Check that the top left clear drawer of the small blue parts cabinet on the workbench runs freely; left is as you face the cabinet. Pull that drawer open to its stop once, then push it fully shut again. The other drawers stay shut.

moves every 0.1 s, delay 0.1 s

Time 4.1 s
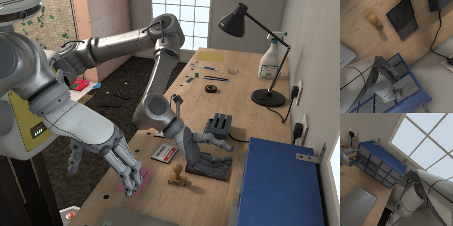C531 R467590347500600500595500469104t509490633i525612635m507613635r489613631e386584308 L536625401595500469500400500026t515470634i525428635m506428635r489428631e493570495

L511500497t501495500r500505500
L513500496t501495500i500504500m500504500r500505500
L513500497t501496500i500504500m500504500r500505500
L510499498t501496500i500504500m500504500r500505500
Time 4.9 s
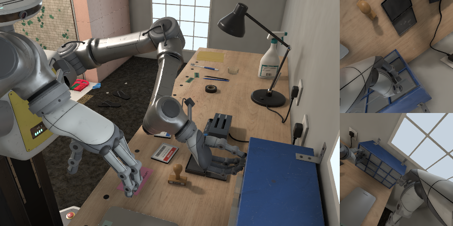C531 R467590347500600500595500469104t509490633i525612635m507613635r489613631e386584308 L543625398595500469500400500004t517459634i525438635m506438635r489440632e493572493

Lt501496500i500504500m500505500r500500499
Lt501496500i500505500m500502500
Lt500494498i499503499m500501499r500502499
Lt502481492i498510495m500505497r500502499
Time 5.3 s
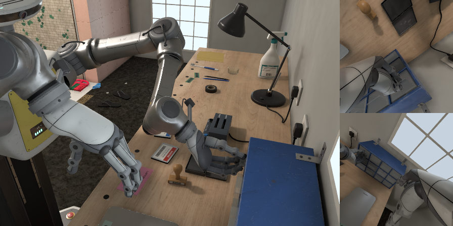C531 R467590347500600500595500469104t509490633i525612635m507613635r489613631e386584308 L543626398595500469500400500000t517457635i525441636m506440636r489440631e493573493

Lt503470485i497516492m499509495r500504499
Lt504468483i497518491m499510495r500504498
L499499502t504469484i496519492m499511495
L496499503t503469484i495518492r500504498
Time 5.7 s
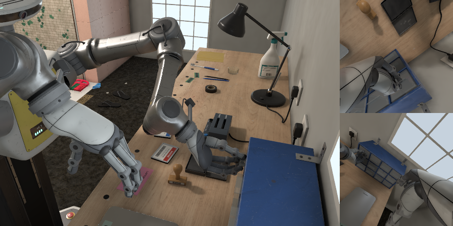C531 R467590347500600500595500469104t509490633i525612635m507613635r489613631e386584308 L543626398595500469500400500000t518455634i528442635m506441635r489441631e493572493

L492499505t504469484
L484498507t504468483r500503499
L476498510t504467483m501509495
L469498513t504467483i490517491
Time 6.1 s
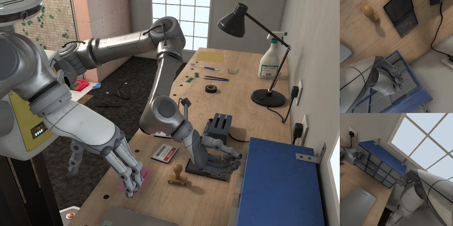C531 R467590347500600500595500469104t509490633i525612635m507613635r489613631e386584308 L538626400595500468500400500000t518456634i531443635m506442635r489442631e493571494

L466498514t504467483i490518491e498492502
L464498514t504468483
L464499513t504468484r500504499
L468499512t504469484i500518492
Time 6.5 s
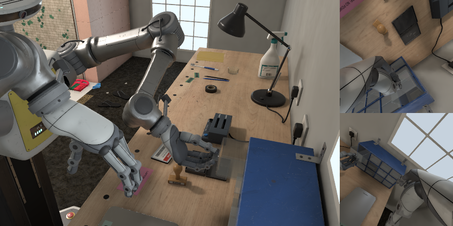C531 R467590347500600500595500469104t509490633i525612635m507613635r489613631e386584308 L523626405595500468500400500000t518455634i520442635m507442635r489441631e492568496

L474499510t504468484
L481499508t504468484r500504498
L486498506t504468483m499509496
L491498505t503468483
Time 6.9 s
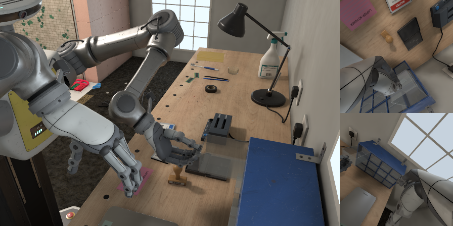C531 R467590347500600500595500469104t509490633i525612635m507613635r489613631e386584308 L514626408595500468500400500000t518455634i518442635m506442635r488441631e492567495

L494499504t503468483
L495499503t503469484i503518491m500510495
Lt502469484
Lt502469484
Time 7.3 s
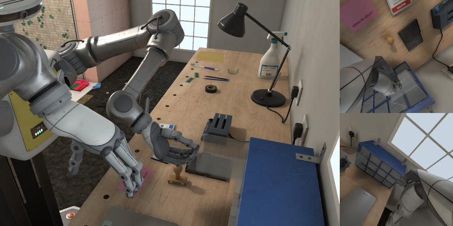C531 R468591347500600500595500469104t509490633i525612635m507613635r489613631e386584308 L514626408595500469500400500000t518455634i518442634m506441635r488441631e492566495

Lt502469484
L496499503t502469484
L500499502t501469484
L505499500t501469484i503519492
L515499497t501469484m499511495
L525499493t500469484i503519491m499511494
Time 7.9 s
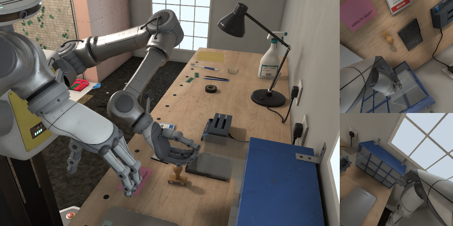C531 R467590347500600500595500469104t509490633i525612635m507613635r489613631e386584308 L516626407595500469500400500000t518455634i518442635m506442635r488441631e492567495

L533499491t500469484
L536498490t500469484
L536498490t500469484i500516493r500503499
L534498491t499469484i499515493
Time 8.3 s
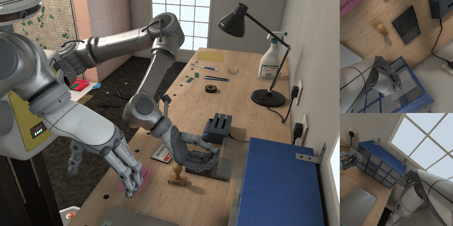C531 R467590347500600500595500469104t509490633i525612635m507613635r489613631e386584308 L531626402595500469500400500000t518455634i524442635m505442635r488442631e493570495

L530498492t499469484i498514494
L525498494t499469484i496513494e500504494
L518498496t499469484i497514494
L512498498t499469484
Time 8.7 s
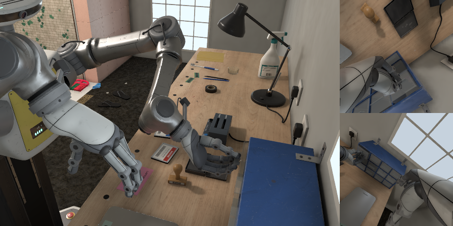C531 R467590347500600500595500469104t509490633i525612635m507613635r489613631e386584308 L542626398595500469500400500000t518455634i525442635m505442635r488441631e493571493

L507499499t499469484
L503499501t499469484r500504498
L502498501t499469484
Lt499469484
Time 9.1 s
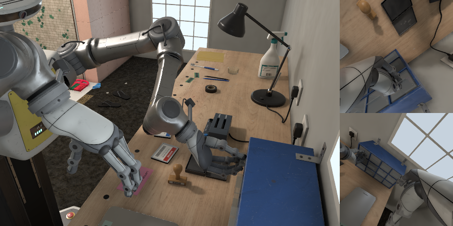C531 R467590347500600500595500469104t509490633i525612635m507613635r489613631e386584308 L543626398595500469500400500000t518455634i527442635m505442635r488441631e493572492

Lt499469484
Lt499469484r501503499
Lt498476490i497510496m500508496
Lt499492497i499504499m500503499r500501500
L501499502t500501500i500499500m500499500r499500500
L500498502r499499500
L499498502i500499500
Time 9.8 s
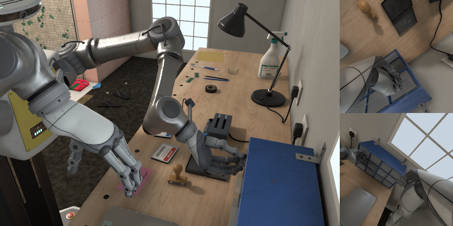C531 R467590347500600500595500469104t509490633i525612635m507613635r489613631e386584308 L543626398595500469500400500001t517457634i527441635m505440635r488440631e493572493

L496498503t500500499i500499500m500499500r500499500
L491499504t500502500i500497500m500497500r500497500
L482499507t499508500i500493500m500493500r500493500
L475499510t498511500i499490500m500490500r500490500
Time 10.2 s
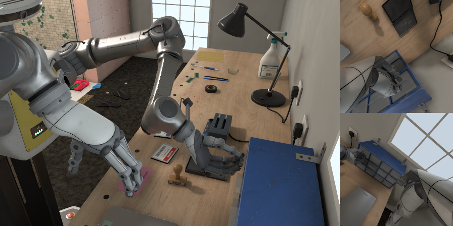C531 R467590347500600500595500469104t509490633i525612635m507613635r489613631e386584308 L540626399595500469500400500007t517460634i527437635m505436635r488436631e493571494

L469499511t498512500i499489500m501489500r501490500
L466499512t498511500i499490500m501489500r501489500
L466500512t498511500i499490500m501489500r501488500
L469500512t498511500i499490500m500489500r500488500
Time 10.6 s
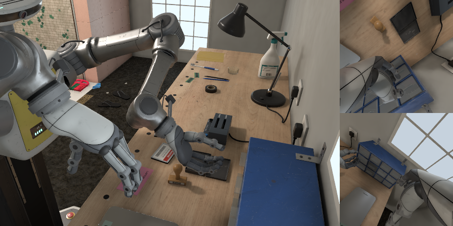C531 R467590347500600500595500469104t509490633i525612635m507613635r489613631e386584308 L526625404595500468500400500036t514475634i525423635m506422635r489422631e493569496

L474499510t498511500i500489500m500489500r500489500
L480499508t498511500i500489500m500489500r500489500
L486499505t498511500i500489500m500489500r500489500
L491499504t498511500i500490500m500490500r500489500
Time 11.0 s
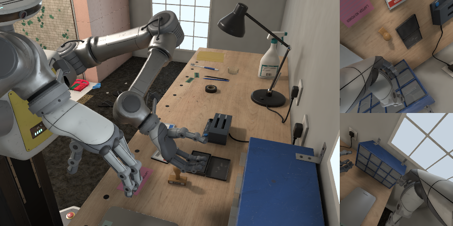C531 R467590347500600500595500469104t509490633i525612635m507613635r489613631e386584308 L518625407595500468500400500064t512489634i525409636m507407635r489407631e492568496

Lt498511500i500490500m500490500r500490500
Lt498511500i500490500m500490500r500490500
Lt498511500i500490500m500489500r500490500
Lt498510499i500489499m500490500r500490500
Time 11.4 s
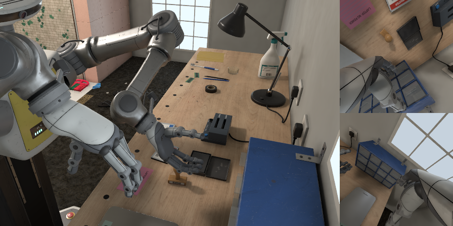C531 R467590347500600500595500469104t509490633i525612635m507613635r489613631e386584308 L517625407595500469500400500093t510504634i525395636m507394635r489393631e492568496

Li500493500
hold
hold
Lt500501500
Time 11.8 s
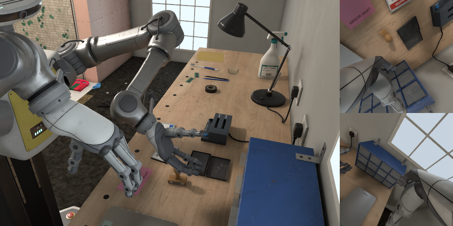C531 R467590347500600500595500469104t509490633i525612635m507613635r489613631e386584308 L517625407595500469500400500104t509510633i525389635m507388635r489387631e492568496

Li500498499
hold
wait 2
Li500496499
hold
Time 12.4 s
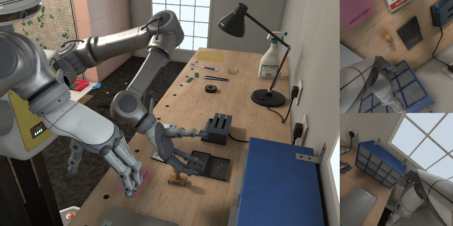C531 R467590347500600500595500469104t509490633i525612635m507613635r489613631e386584308 L517625407595500469500400500104t509510633i525392636m507388635r489387631e492568496

hold
hold
hold
hold
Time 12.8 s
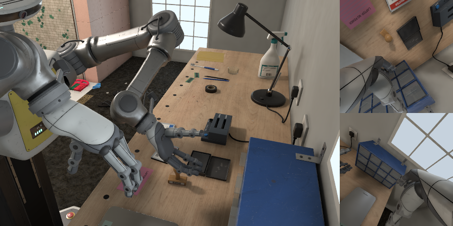C531 R467590347500600500595500469104t509490633i525612635m507613635r489613631e386584308 L517625407595500469500400500104t509510633i525388635m507388635r489387631e492568496

hold
hold
hold
hold
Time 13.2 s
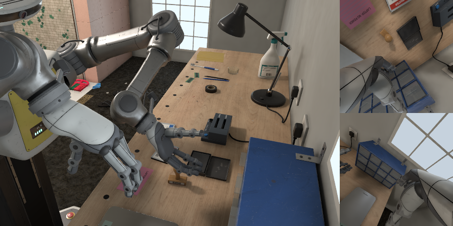C531 R467590347500600500595500469104t509490633i525612635m507613635r489613631e386584308 L517625407595500469500400500104t509510633i525388635m507388635r489387631e492568496

done
